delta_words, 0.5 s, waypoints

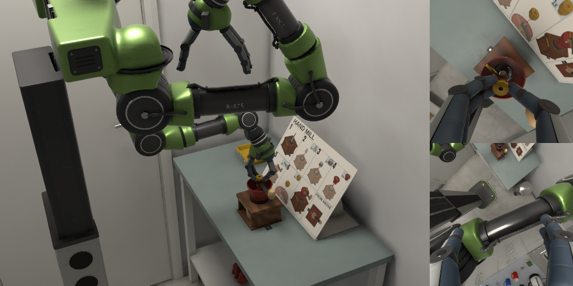R -19 477 1066, 4 100 3, 98 -4 -18, 126, tips 0 -75 146, 12 74 147, -12 74 147. L 122 1138 1548, -6 100 3, 90 7 -44, 18, tips 0 19 145, 12 -15 146, -12 -16 146. Base. Camera 2103, -2 54 84, 100 4 0

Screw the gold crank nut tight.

R left 1 near 1 tipaway 0 L left 1 up 1 near 2 tipnear 1 cw 72 close 15t500480492i500516493m500516493 B500500500
